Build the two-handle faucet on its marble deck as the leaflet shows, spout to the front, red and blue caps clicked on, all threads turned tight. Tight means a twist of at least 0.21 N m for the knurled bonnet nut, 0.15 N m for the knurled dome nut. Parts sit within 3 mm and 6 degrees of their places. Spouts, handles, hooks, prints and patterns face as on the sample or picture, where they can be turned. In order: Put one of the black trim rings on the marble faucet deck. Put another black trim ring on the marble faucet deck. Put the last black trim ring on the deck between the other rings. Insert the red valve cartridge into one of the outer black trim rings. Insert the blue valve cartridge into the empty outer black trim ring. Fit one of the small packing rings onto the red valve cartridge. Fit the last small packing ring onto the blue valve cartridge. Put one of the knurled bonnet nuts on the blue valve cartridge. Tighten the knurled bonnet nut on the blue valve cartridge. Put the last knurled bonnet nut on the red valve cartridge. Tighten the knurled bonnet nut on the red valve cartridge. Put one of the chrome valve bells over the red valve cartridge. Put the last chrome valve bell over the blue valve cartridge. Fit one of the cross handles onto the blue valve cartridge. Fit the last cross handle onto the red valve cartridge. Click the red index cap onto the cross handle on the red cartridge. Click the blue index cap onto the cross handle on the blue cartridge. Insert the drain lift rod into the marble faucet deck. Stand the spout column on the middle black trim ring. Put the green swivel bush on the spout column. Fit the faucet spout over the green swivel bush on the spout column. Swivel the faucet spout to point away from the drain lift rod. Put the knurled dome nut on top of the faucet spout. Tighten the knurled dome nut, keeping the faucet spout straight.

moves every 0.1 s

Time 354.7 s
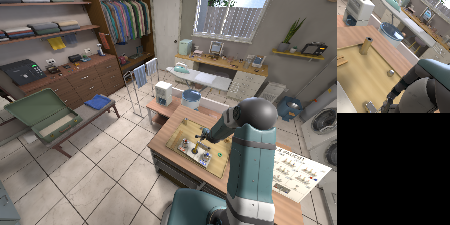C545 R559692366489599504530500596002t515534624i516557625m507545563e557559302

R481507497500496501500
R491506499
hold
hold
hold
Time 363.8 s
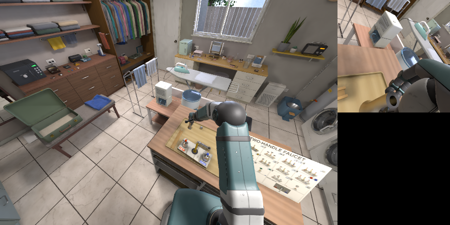C545 R545687398504600501495499600022t516528624i524565625m506565626e547571312

R507476452499502500500
R507477451
R507478450499501500500
R507479450499502500500
R507480451
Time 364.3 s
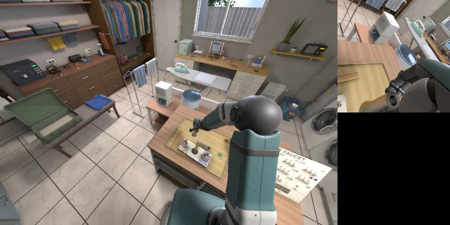C545 R548675371504600501498499600022t516528624i524565625m506565626e549552294

R507482452499502500500
R507487456499502500500
R505497469
R503506484499501500500
R502506495
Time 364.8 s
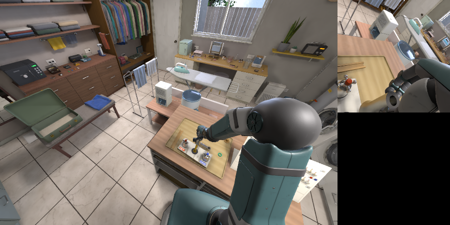C545 R550673354504600501500499600022t516528624i524565625m506565626e549543281

R501502500499500500500
Rt500519494
hold
R500500500
R500505500
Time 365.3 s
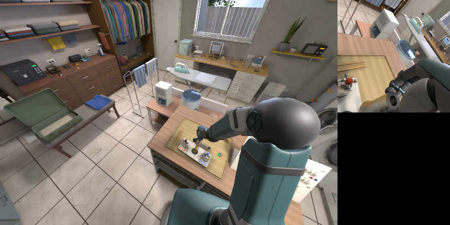C545 R551673354504600500500500600022t515528624i524565625m506565626e549544282

R500509500
R501512500
R501513500
R500515500
R500517500
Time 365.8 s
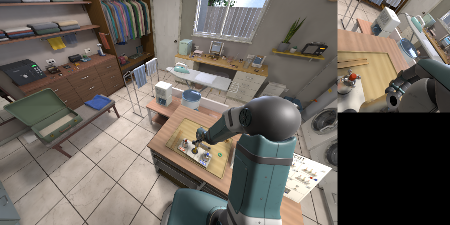C545 R551681354504600500500500600022t515528624i524565625m506565626e550547288

R500524500
R500530500
R500533500
R500532500
R500532500
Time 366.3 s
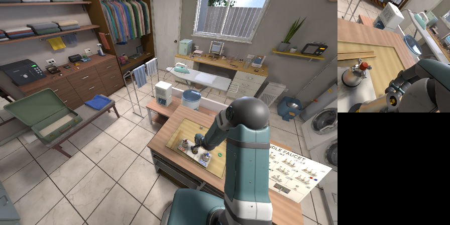C545 R551697354504600500500500600022t515527624i524564625m506565626e551558301

R500530500
R501523500
R501514500
R500506500
R500502500
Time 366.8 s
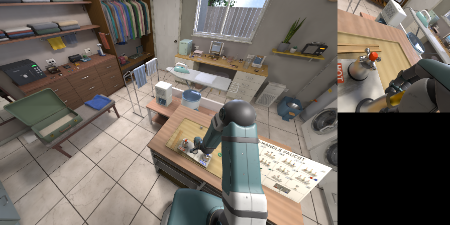C545 R551707355504600500500500600022t515527624i524564625m506565626e551567309

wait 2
Rt501510498i499495499m500495498
R500499500t501500500i500499500m500499500
Rt500498500i500502500m500502500
R500498500t500496500i500504500m500504500
R500493500t500493500i500509500m500510500
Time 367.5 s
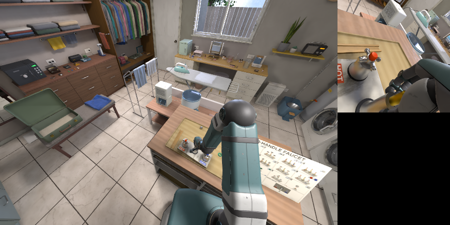C545 R551706354504600500500500600027t515524625i524566626m506567626e551567309

R500485499
R500475499t500497500i500505500m500505500
R500468499
R500472500
R501481500
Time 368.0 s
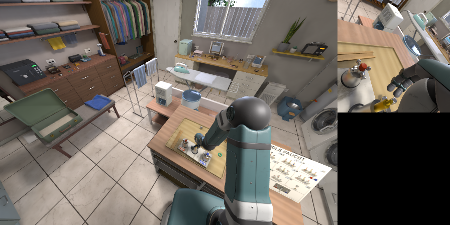C545 R551693354504600500500500600040t515519625i524574626m506574626e551557300

R501491501
R500497501
hold
hold
Rm501499499
Rt500497501i499504501m500495497
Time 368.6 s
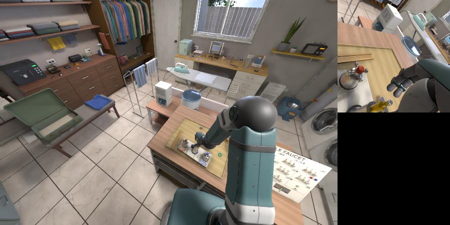C545 R551691354504600500500500600039t515519625i524574626m506574625e550555298

Rt500488502i497515502m499482487
Rt500477500i496524500m499471468
Rt500473498i495526497m500476458
Rt500479497i494518496m501488464
Rm501498480
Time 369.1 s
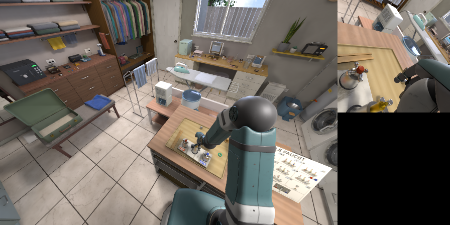C545 R551691354504600500500500600069t515490624i517604624m506544579e550555298

hold
Rm500500497
hold
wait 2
R505501499500501500500t500506502i500494502
R510502499500503500500t500516501i500483499
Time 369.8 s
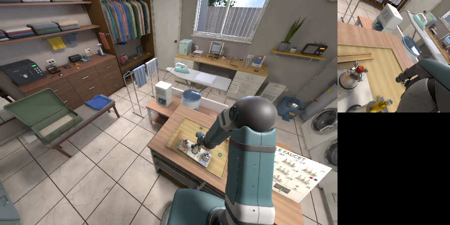C545 R552691354504600500501500600071t515488623i516605624m506544574e551555298

R517505499501507502500t500516500
R523510498501511504500t500511498i500488495
R529514497501514505500t500507493i500487483
R533516498502516506500t500510487i500488485
R535517497503517506500t501510485i501492489
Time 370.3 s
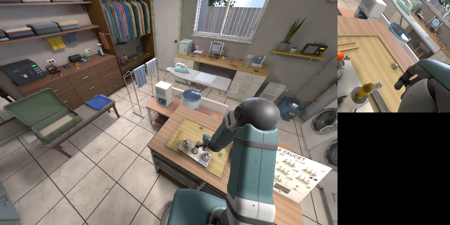C545 R564697354497600502523499597037t515509618i516578611m506544574e559560302

R535519496503517506500t501509488
R535519496503517506500i500499499
R535519497503517506500t499499500
R535520496503517506500t500501500
R535521496504517506500t500501499
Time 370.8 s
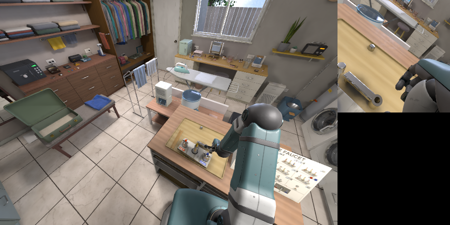C545 R582708352487599510553499585028t516516608i516575607m506544574e571570307

R535522496504517505500
R534522496504516505500t500501499
R534523496504516505500
R533524495504515505500
R527524496503511503500
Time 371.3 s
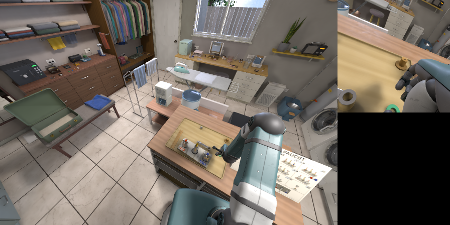C545 R599720351481596522576500564026t516518606i516575607m506544574e584583309

R520522497501506501500
R512518498500503500500
R505512498
R501506499
hold
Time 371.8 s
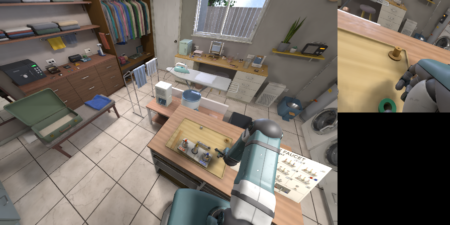C545 R605729351481595524580500560026t516518606i516575607m506544574e589592311

hold
hold
R500508499
R500516499
R500517500
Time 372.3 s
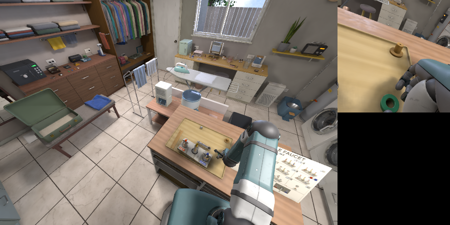C545 R605733350482595524580500560026t516518606i516575607m506544574e590595311

R500514500
R500508499
hold
hold
Rt500504500i500495500
hold
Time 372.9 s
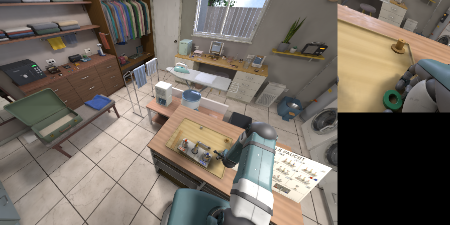C545 R605736350482595524580500560025t517519606i516575607m506544574e590599312

hold
Rt500503500i501496500
Ri501496500
Rt500503500i501496500
R500501501t499498500i500496500
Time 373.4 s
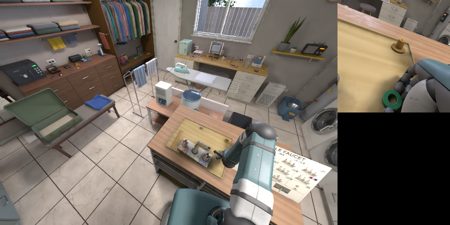C545 R605736350482595524580500560019t517521606i518567607m506544574e590599312

Ri500496500
Ri500498500
Rt500503500
Rt500506500i500498499m500500497
Rt500507499i500497498
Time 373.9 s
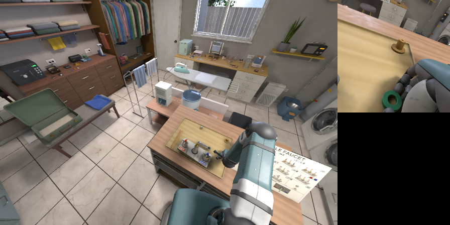C545 R605736350482595524580500560017t517522606i518565607m506544573e590599313

Ri501495498m500500497
Rm500500497
Rt500504499m500500497
Rm500500497
Rm500500497
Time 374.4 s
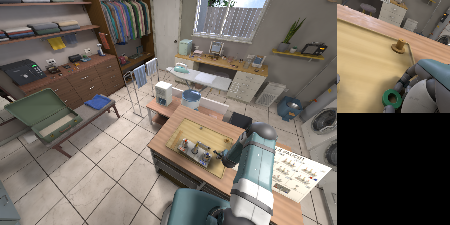C545 R605736350482595524580500560015t517525606i518566608m506544568e590599313

hold
R501500501m501500497
R499495501
R496486501500499500500t499502499i500495498m500500497
R486475501500497500500t499500499i500496499m500501498
R476466502500495500500i500497499m500501501
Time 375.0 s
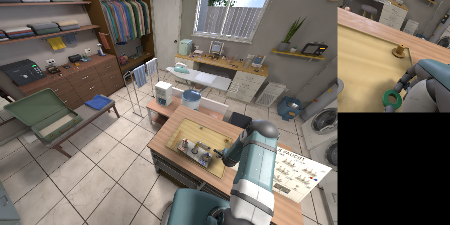C545 R602730351481595524579500561015t517525607i517566608m506544564e588593312

R468462503500493500500i501496499
R463462503500492500500t500501499
R461462504500491500500t500502499i501495498
R459462505500490500500
R457464505500490500500t501503499i501494498m500500499
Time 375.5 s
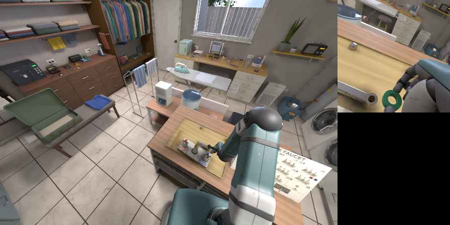C545 R583709352478595521568500573016t516524606i518566608m507545565e573572308

R456466504500490501500m500500498
R456467505500490501500
R455468505500489500500t500503498
R453474505500488500500m500500499
R455482505500489500500
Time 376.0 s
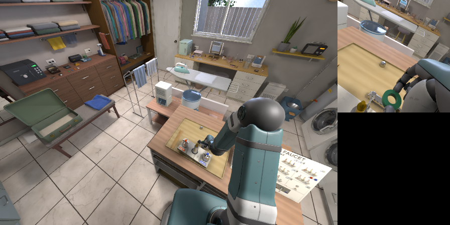C545 R559691354475595516552499585016t517525607i518566608m507545563e557557299

R469498503500493501500
R484510502500497501500
R494509502t499502499i500495498
Rt499500499i500496499m500500501
R499500499i500497499m500500502
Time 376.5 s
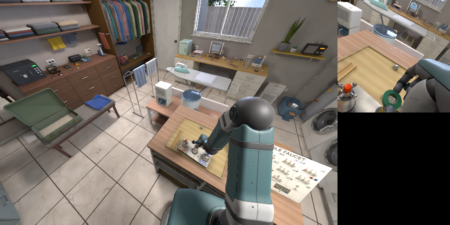C546 R551693355473595514546500589016t517525607i517566608m507545563e553558300

Rt500500499m500499503
Rm500499503
hold
R501503500
R501508500
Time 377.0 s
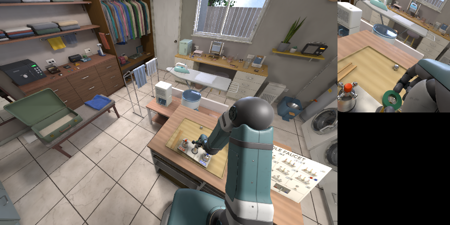C545 R551693355473595514546500589016t516524606i517566608m507544567e553558301

R501512501
R501514501
R501515500
R501518500
R500520500
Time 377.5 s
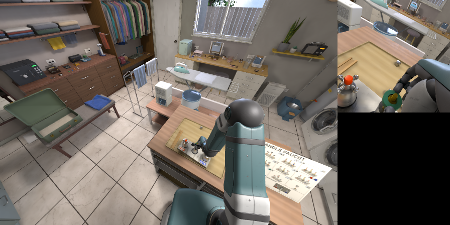C545 R551701355473595514547500589016t517524606i517566608m507544567e554565307

R500518500
R500511500
hold
R500501499
Rm500500501
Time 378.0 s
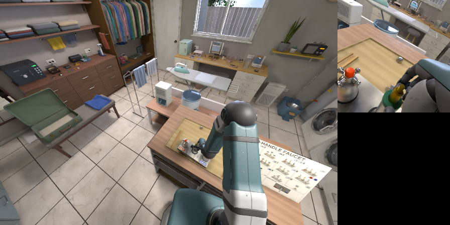C545 R551706355473595515547500589016t517524606i517566608m507544567e554570311

Ri501496498
Ri500498500
Rt499500500i500500501m500500499
Rt500498500i500502500m500500499
Rt499495500i499504500
Rt498493501i499509499m500500502
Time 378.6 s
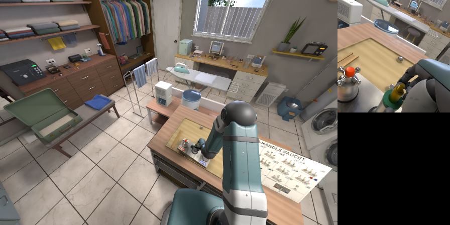C545 R551706355473595514546500589020t516521606i517568608m507544567e554570311

Rt500495500m500500505
R501500501t500499500i499508500m500500506
Ri499506500
R500496501m499500503
R500488501
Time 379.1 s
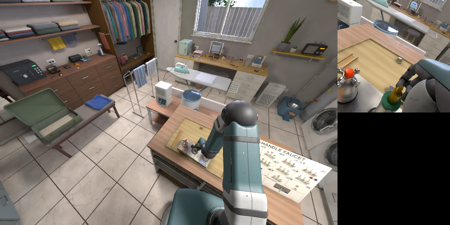C546 R551705355473595515546499589027t516519606i516577607m506543573e554569310

R500481500i500499500
R500479499i500498500m500500501
R500484500
R499493500i500498500
hold
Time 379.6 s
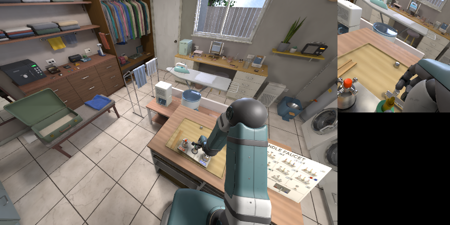C545 R551697355473595514547500589026t516519606i516575607m506543574e553562305

R500500500
hold
Rt501500501i500501502
Rt502496508i500508510m500501511
Rt503486516i501519517m499514535
Rt499476515i505526514m499537547
Rt499474508i507521506m501558538
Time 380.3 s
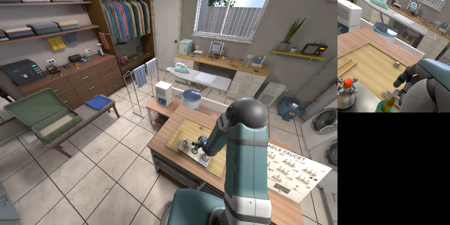C545 R551697355473595514547500589054t518506621i517594624m505555608e553562305

Rt500483502m501545518
Rt499493500i504504500m501528502
Rt498497500m501513499
hold
hold
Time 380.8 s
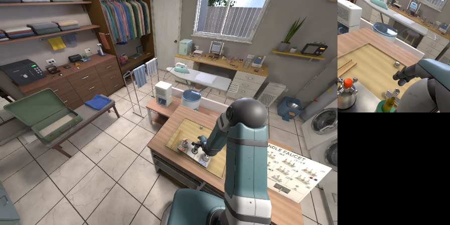C545 R551697355473595514547500589096t515488623i524606624m507606625e553562305

Rm500501500
R500496500t500511501i500485501m500488500
R500490500t500516501
R504481502t500515501i500487500m500488500
R511472506499501499500t500512500i500490500m500488500
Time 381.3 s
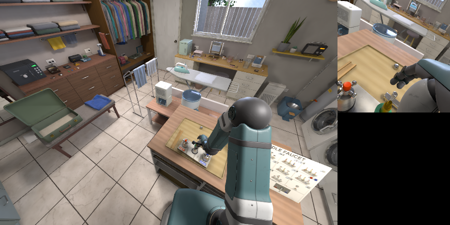C545 R552693355473595515547500588076t515502624i524591625m507595625e553558301

R521480510499503499500t500512500i500488500m500488500
R530502514499505499500t500513500i500488500m500488500
R534523517499506499500t500504500i500495500m500489500
R532534517500505499500t500503500i500496500m500495500
R528538513500504498500t500502500m500496500
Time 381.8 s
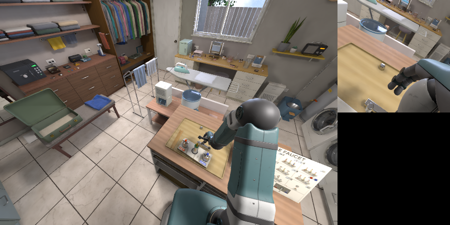C546 R566696363476596515554500584049t515514625i524578626m507578625e561562304

R525541510499503498500t500503500m500498500
R521542509t500501500i500498500
R516541507500502499500t500506499i500496499m500496499
R511534504t500501500i500499500m500499500
R505524501i500501500
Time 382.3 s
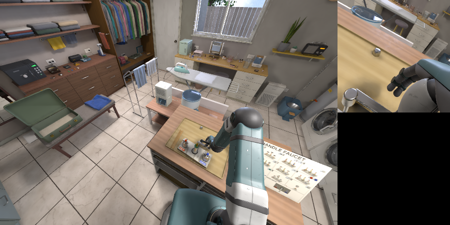C546 R575718367479597515557500582040t515519624i524574625m507575625e568582315

R502514500
Rm500501500
R501501499
hold
hold
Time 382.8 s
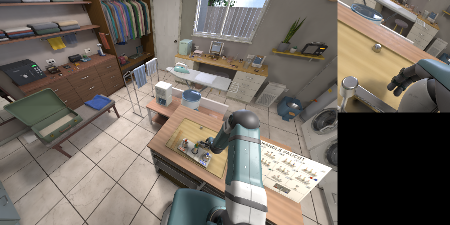C545 R576722368479597515557500582043t515518625i524576625m507576625e569586317

R500503500t500506500i500495500m500495500
R501506500500501501500
R501507500i500495500m500495500
R501508499501501501500t500505500i500495500m500495500
R500509499t500503499i500498500m500499500
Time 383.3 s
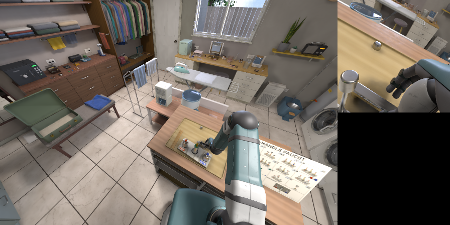C545 R576725367478596516558500581032t515524625i524570625m507570625e569588318

R500508500501501501500t500502500i500497500m500498500
R500508500t500503500m500498500
R501507499t500499500i499500500m499500500
R501504500500501500500t500504499i500498499m500498499
Rt500499500i500500501m500499500
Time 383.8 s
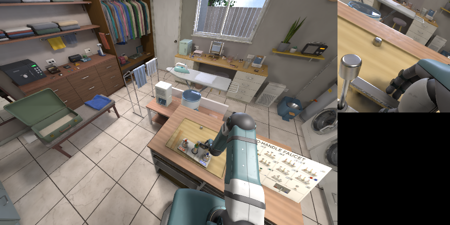C545 R576729367478596517560500580026t515526624i523568625m506568625e570592319

R500500500500500500500i501500500m500499500
Ri500501500
Rt500504500i500494499m500496500
Ri500495500
Rt500505500m500496500
Rt500504500m500496500
